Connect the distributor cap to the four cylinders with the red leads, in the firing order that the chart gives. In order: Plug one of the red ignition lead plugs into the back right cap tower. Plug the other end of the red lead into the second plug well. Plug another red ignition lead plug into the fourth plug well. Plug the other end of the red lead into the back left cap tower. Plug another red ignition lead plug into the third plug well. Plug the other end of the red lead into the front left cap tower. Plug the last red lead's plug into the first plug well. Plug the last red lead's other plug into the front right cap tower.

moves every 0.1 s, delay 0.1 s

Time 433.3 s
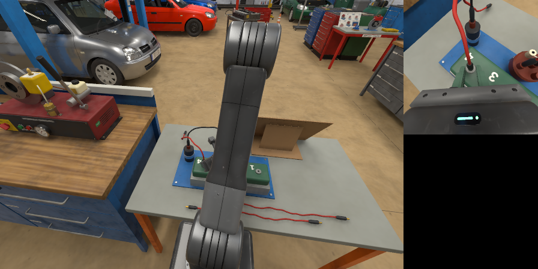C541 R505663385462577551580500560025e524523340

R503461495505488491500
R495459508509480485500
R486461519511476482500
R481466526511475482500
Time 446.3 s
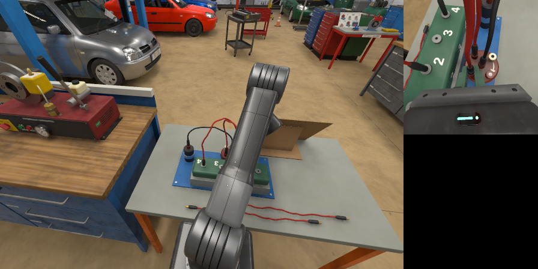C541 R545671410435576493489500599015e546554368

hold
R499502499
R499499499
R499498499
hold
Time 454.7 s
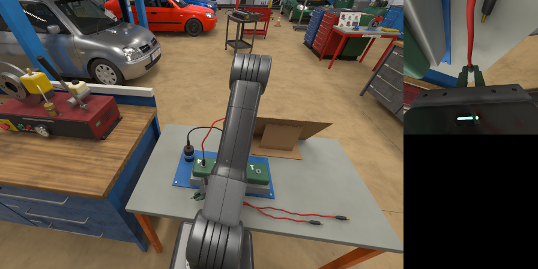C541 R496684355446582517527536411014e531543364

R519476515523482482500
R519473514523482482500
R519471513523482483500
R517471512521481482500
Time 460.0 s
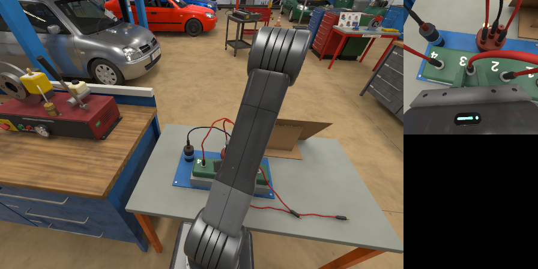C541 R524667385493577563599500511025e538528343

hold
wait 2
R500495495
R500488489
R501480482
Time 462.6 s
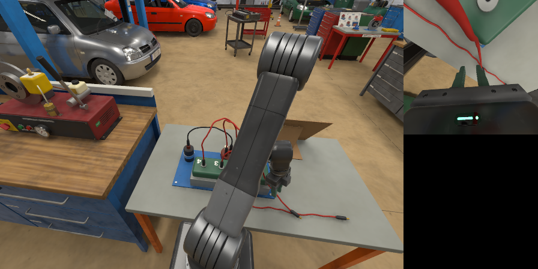C541 R583674350518596480575499566025e545532345

R529513497488492488500
R522513497492494491500
R515513497495496494500
R509509497498498496500
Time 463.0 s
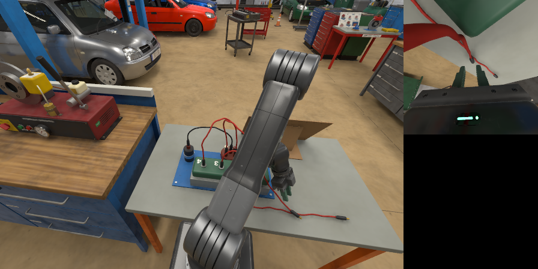C541 R595680349537586466567501574025e552542353

R504505497
R501502497
hold
hold
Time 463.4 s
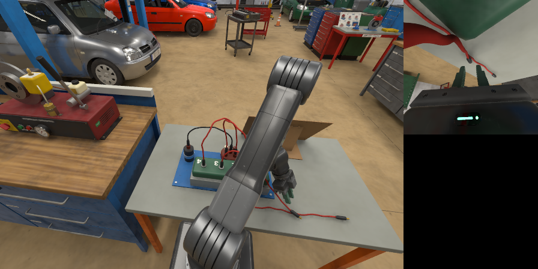C541 R598683348540584465566500575025e556546354

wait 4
R506504491500499500500
R513509483500497500500
R517516480500495501500
R516521481501494501500
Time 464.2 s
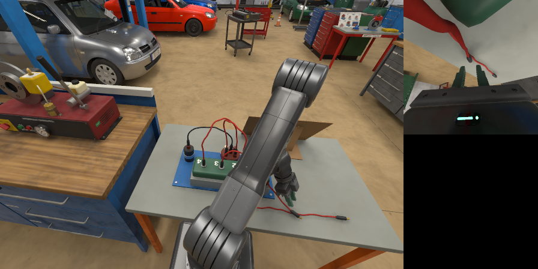C541 R602685343541585466564500577025e564549351

R512524487501494500500
R507524492501495500500
R502519497
R499512499500499500500
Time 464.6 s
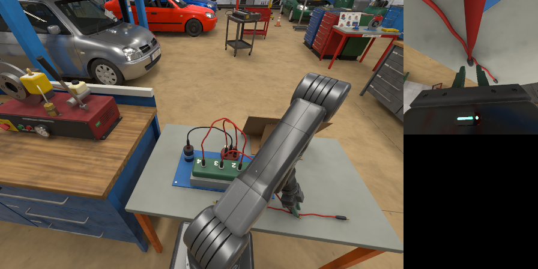C541 R607695339543585469558500581025e574555348

R499505500
hold
hold
R499499500500500500475
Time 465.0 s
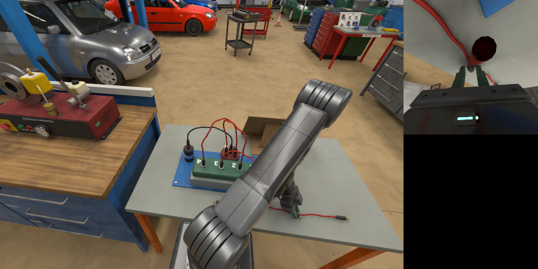C541 R607698339543585470557500582025e576558349

hold
hold
hold
hold
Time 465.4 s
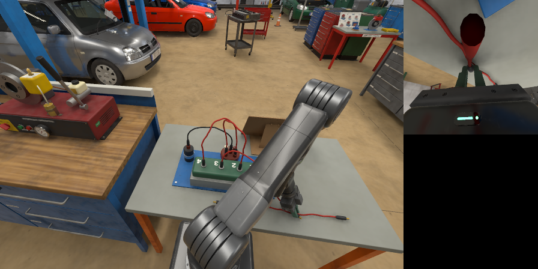C541 R607698339543585469557500582015e576558349

hold
R498492500
R497484502
R492474506501499501500
R487466511501498502500
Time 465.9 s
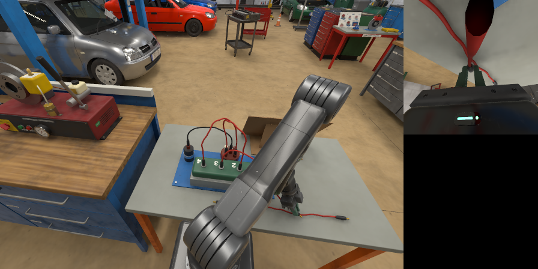C541 R606694340543585470557500582015e573555348

R480460519502498503500
R474458525503498504500
R471458527504497504500
R472458528505497504500
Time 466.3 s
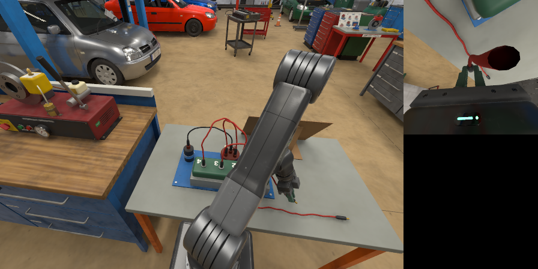C541 R596675350539589476554499584015e551536346

R473457527505498505500
R474455527506499505500
R474453526506500506500
R475451524507500508500
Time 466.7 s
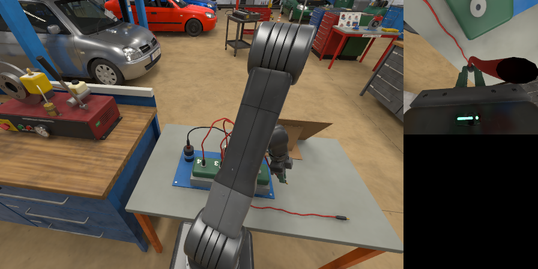C541 R586658361534593484552496585015e537526340

R474451523508499510500
R472451523508498511500
R470451523508497513500
R469451523509496514500
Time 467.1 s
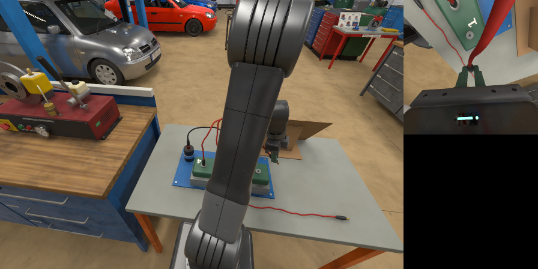C541 R573634373518598498550493586015e522514320

R469452524511494515500
R470453526512493516500
R474457533513492517500
R480466540513493518500
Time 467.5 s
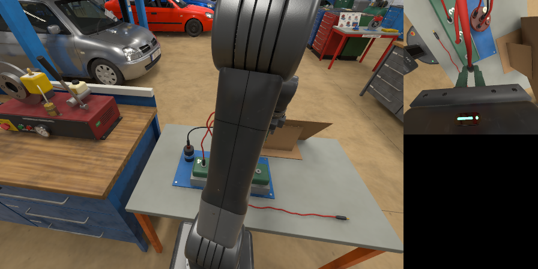C541 R560614385495599516543488590015e517510310

R492493544509495517500
R503521545505497516500
R506540541502497515500
R502547535500496514500
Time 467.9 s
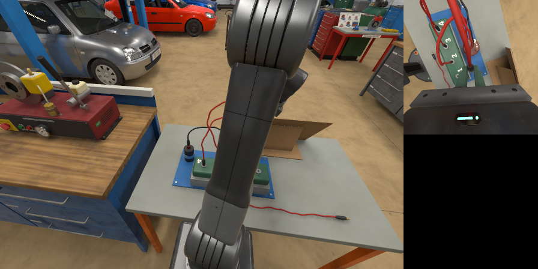C541 R558616402473593524540489591015e523514320

R496549529499495513500
R491551526499494513500
R487552523500493513500
R484551520500493513500
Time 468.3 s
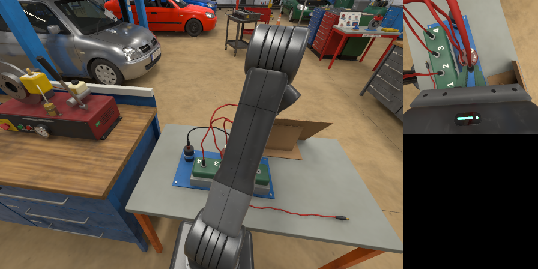C541 R555638414453586519532497595015e536527342

R485546515501494511500
R486540510501496508500
R489531505501498505500
R492523503500499503500
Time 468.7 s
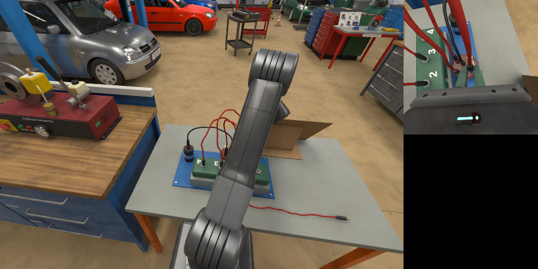C541 R548658421439577516525500597015e544545360

R495515501500499501500
R497508500
R499503499
hold
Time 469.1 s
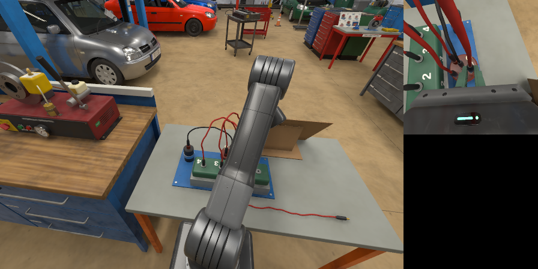C541 R547662422438577515524500597015e545547362

hold
R499499499
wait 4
R499504499
R499509499
R499509499
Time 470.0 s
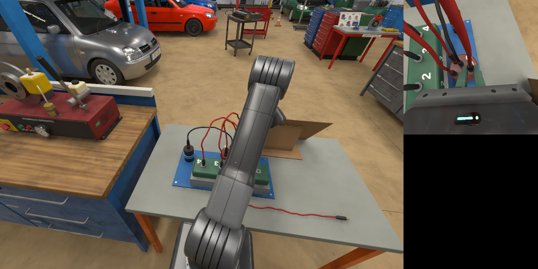C541 R547663422438577515524500597015e545548363

R499507499
R499506499
R499505499
R499504499
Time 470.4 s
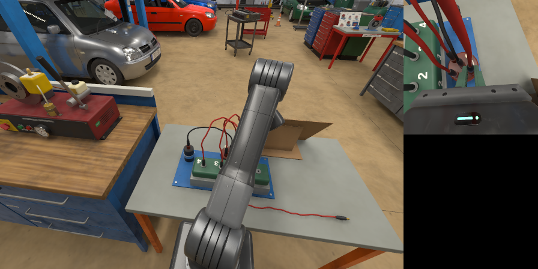C541 R547667421438577515524500597015e546551365

R499504499
hold
hold
hold
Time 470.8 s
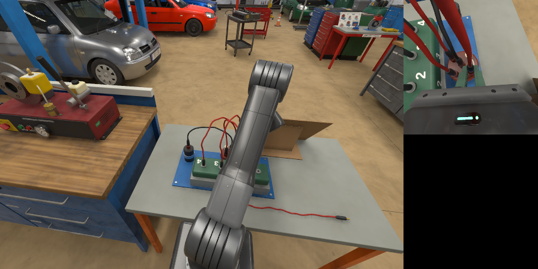C541 R547668422438577515524500597015e546551365

R499505499
R499509499
R499511500
R499510500
R499510500
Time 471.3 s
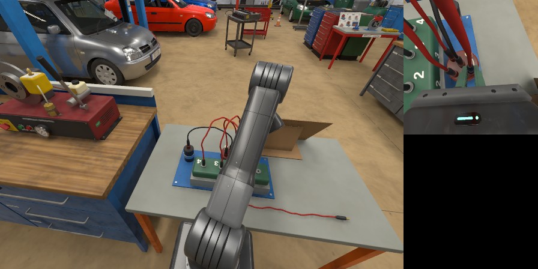C541 R547670422437576515524500597015e547553366

hold
R499507500
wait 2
R499502500
R499499500
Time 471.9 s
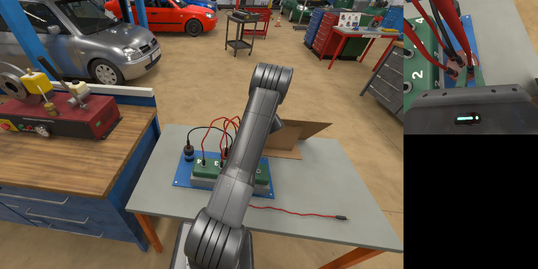C541 R548671422437576515524500597015e548553367

R499498500
hold
hold
R499498499501500500510
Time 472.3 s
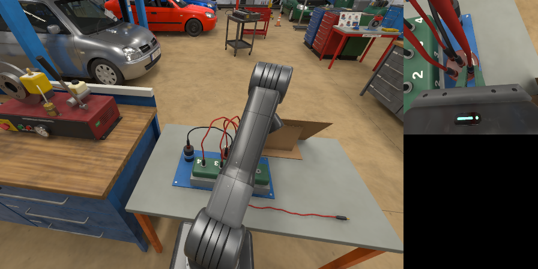C541 R547671421438577515524501597015e547553366

hold
hold
hold
hold
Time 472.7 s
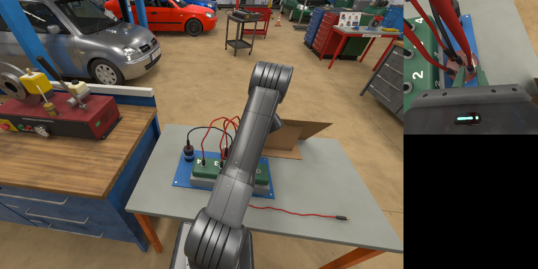C541 R547671421437577515524500597025e547552366

hold
R504493498
R510486496
R517478492498503500500
R521475487495506502500
R518481478489514505500
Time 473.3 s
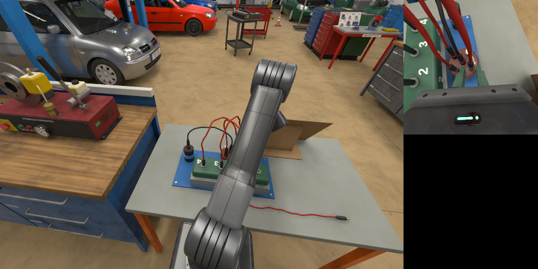C541 R551665420438577515525501597025e548550363

R511493470483522508503
R504499467480526509500
R501501468479527508500
R500500470479527508500
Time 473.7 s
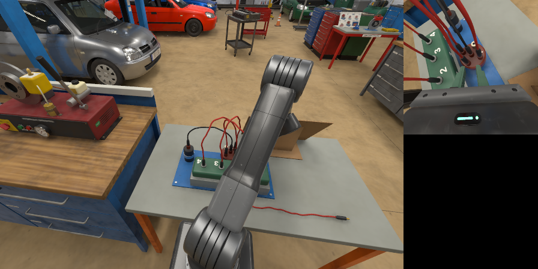C541 R557661407434573518554529579028e553544354

R500500471480527508500
R502498471480527507500
R503495472480527506500
R503495473480527506500
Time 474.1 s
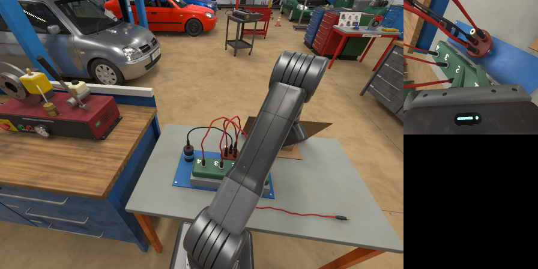C541 R558661395435572523574555539028e555539347

R502495472480527506500
R499496470480527507500
R495498468480527507500
R490500466479526508500
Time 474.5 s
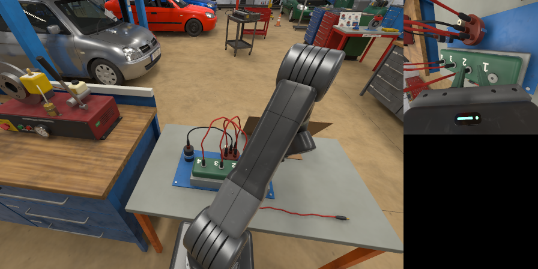C541 R559659383438573528573567489028e555534339

R486502464478525510500
R482505464478524510500
R480508466478524511500
R478510469478524511500
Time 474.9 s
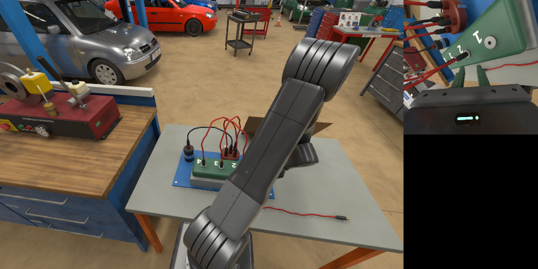C541 R552661368438573528551565443028e556531335

R479513472477523511500
R480516477476522511500
R481518481476522510500
R482522485476523510500
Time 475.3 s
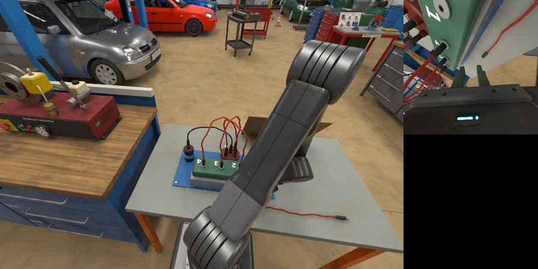C541 R544667357435571525515545412028e560535337

R482525488476522509500
R484525492478519508500
R485524495482516506500
R486522497487512504500
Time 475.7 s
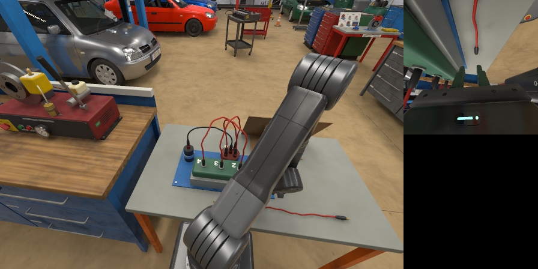C541 R537678352432570521482512402028e565544344

R487519498491508502500
R491513500495504501500
R494506500
R497502500
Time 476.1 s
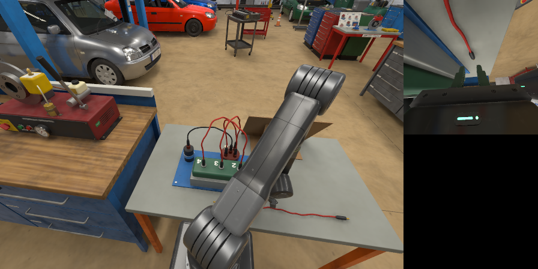C541 R533685352432571520472500404028e567549349

hold
hold
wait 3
R492503500
R484508502
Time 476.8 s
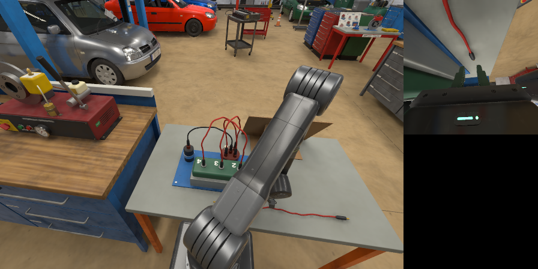C541 R531686352432571520472500404028e567551351

R479514503500498499500
R478519503
R481521502500498500500
R487522501
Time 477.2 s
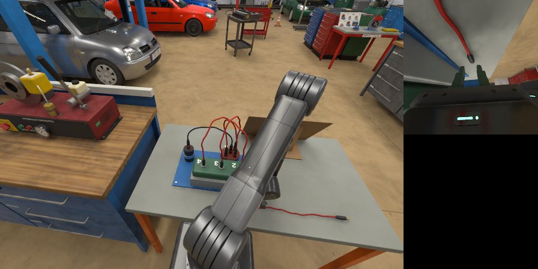C541 R523692354432571519474500404028e565556357

R492518501
R496512500500500499500
R498505499
hold
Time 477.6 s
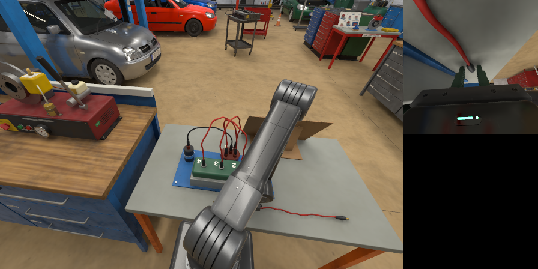C541 R521699354432571518475500403028e566565363

hold
R499499500500500500472
hold
hold
hold
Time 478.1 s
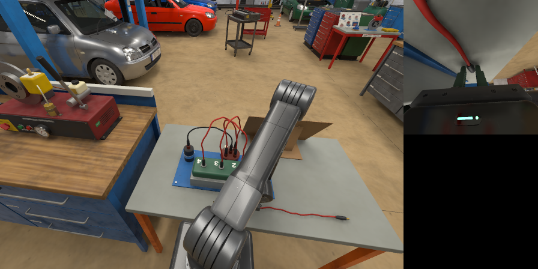C541 R521699354432571518475500403015e566565363

hold
hold
R500493499501500500500
R500485498502499499500
R501476495506497495500
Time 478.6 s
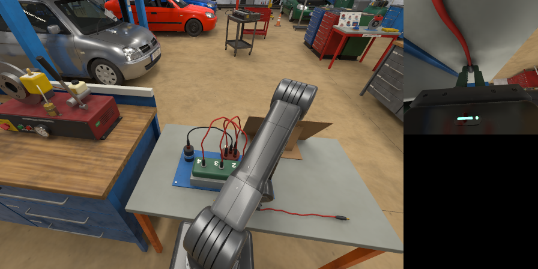C541 R521696354433572518475501403014e565562362

R503472492510494490500
R505476489514490485500
R507482489517486482500
R511485493518484479500
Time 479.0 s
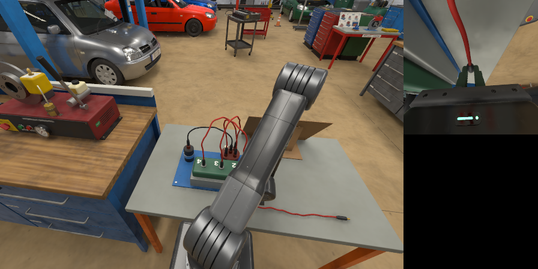C541 R523686350445580525492524403014e560546352

R514485498517484478500
R516483504516484477500
R519480511515484476500
R521476516515484476500
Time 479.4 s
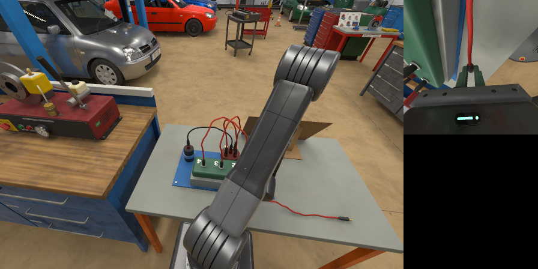C541 R530679352467588535526544414014e552533342

R523474518515485476500
R526473515515485476500
R527473511513485476500
R528475508511485476500
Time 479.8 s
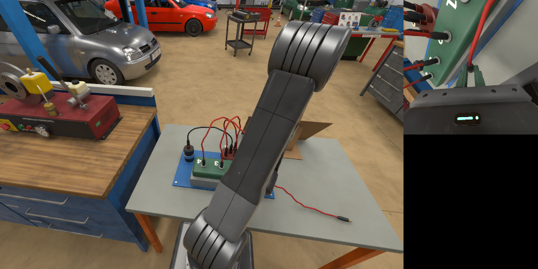C541 R540669358486587547556545431014e545524331

R529478509510485476500
R531479514509484477500
R532479519509484477500
R531480525509484477500
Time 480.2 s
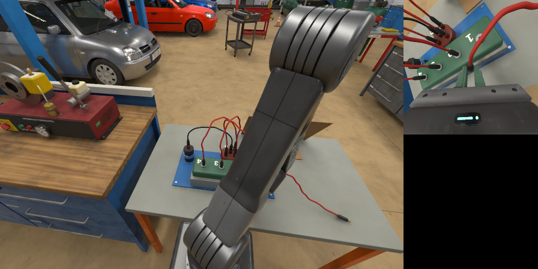C541 R555659365506581559586526456014e541518319

R529483528508485477500
R523491526506488481500
R518499521504491486500
R512506514503495491500
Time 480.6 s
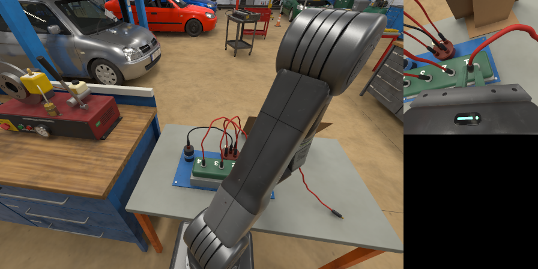C541 R565655375515572568596504474014e546520320

R507510509502498495500
R502508504501499498500
R500505501
R499502500
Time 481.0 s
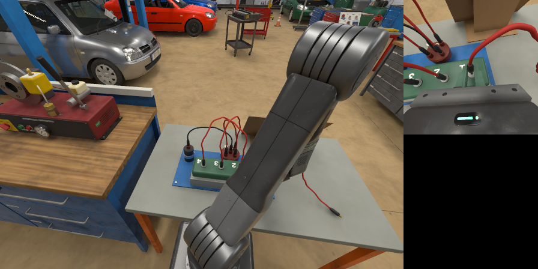C541 R568658378517570569597500476014e552524323

hold
hold
hold
hold
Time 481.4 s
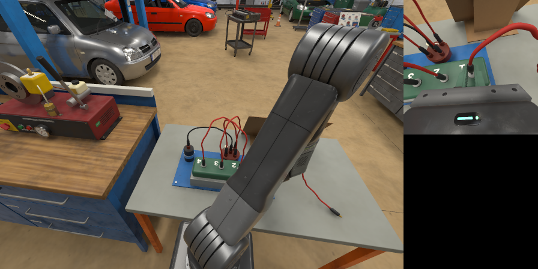C541 R568658378517570569597500476014e552524324

hold
hold
R500505499
R500509499
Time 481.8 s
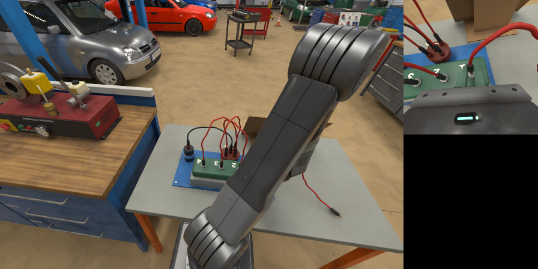C541 R568659378517570569597500476014e552524324

R500510500
R499507500
R499505500
R499505499
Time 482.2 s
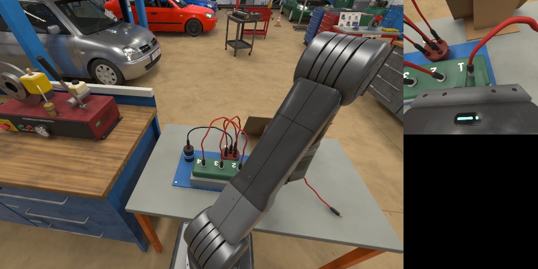C541 R568663378517570569597500476014e557528326

R499505499
R499504500
hold
R499501500
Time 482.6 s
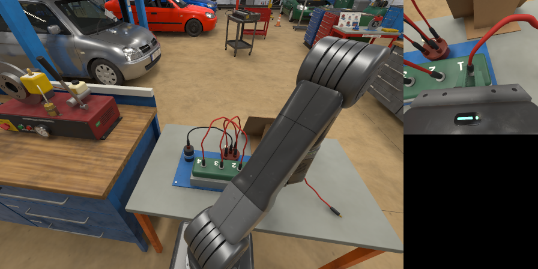C541 R568664378517570569597500476014e559530328

hold
hold
R499505500
R499509500
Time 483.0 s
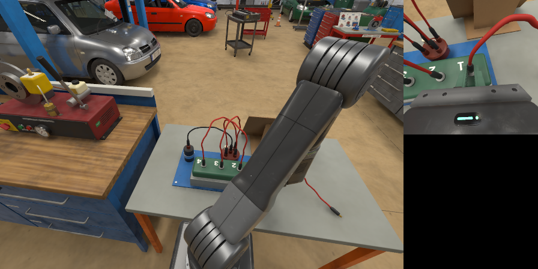C541 R568665378517570569597500476014e560530328

R499511500
R499511500
R499510500
hold
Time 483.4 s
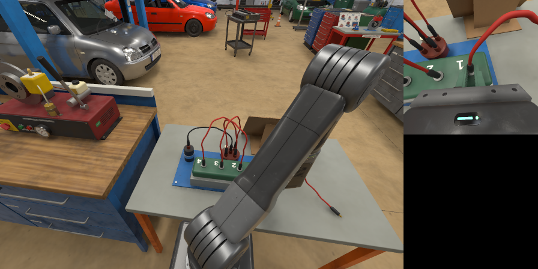C541 R568667378517569571597500476014e564533330

R499507500
hold
hold
R499503500
